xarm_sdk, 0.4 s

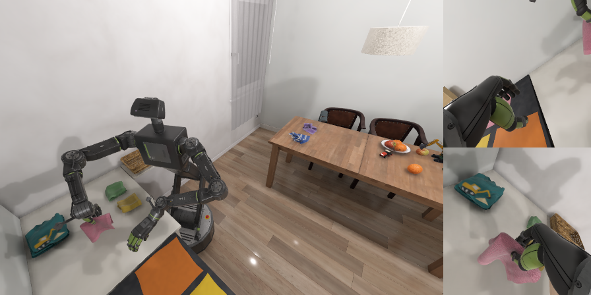R 485 -223 932, 0 0 -100, -48 -88 0, 6, tips 16 40 122, 21 62 125, 4 61 125, -13 57 122, -28 58 109. L 514 86 918, 38 -16 -91, -84 35 -42, 52, tips 15 -14 124, 21 -80 125, 4 -81 125, -13 -81 122, -27 -83 109. Base. Camera 789 621 1774, -78 -23 -58, -26 97 -4
right.set_servo_cartesian([485.2, -223.4, 932.3, -179.9, -0.1, -28.4])
right.set_gripper_position(57)
right.move_thumb(15.8, 40.0, 122.2)
right.move_index(20.7, 61.6, 125.4)
right.move_middle(4.0, 61.3, 124.5)
right.move_ring(-12.6, 56.8, 122.2)
right.move_little(-27.9, 58.4, 109.3)
left.set_servo_cartesian([513.9, 86.2, 918.1, -155.4, -0.3, -112.6])
left.set_gripper_position(458)
left.move_thumb(14.9, -13.6, 124.4)
left.move_index(21.1, -80.1, 125.3)
left.move_middle(4.2, -80.6, 125.2)
left.move_ring(-12.7, -80.9, 121.7)
left.move_little(-27.3, -82.6, 108.9)
base.move(0.0, 0.0, 0.0)

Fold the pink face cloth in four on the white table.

right.set_servo_cartesian([485.2, -223.6, 932.3, -179.9, -0.1, -28.4])
right.set_gripper_position(0)
right.move_thumb(16.8, 53.4, 117.0)
right.move_index(20.6, 50.4, 122.1)
right.move_middle(4.2, 56.8, 122.6)
right.move_ring(-12.6, 56.2, 122.1)
right.move_little(-27.8, 59.2, 109.3)
left.set_gripper_position(462)
left.move_thumb(15.1, -13.2, 124.4)
left.move_index(21.1, -80.3, 125.3)
left.move_middle(4.2, -80.2, 125.2)
left.move_ring(-12.6, -80.6, 121.8)
left.move_little(-27.2, -81.9, 108.9)
base.move(0.0, 0.1, 0.0)
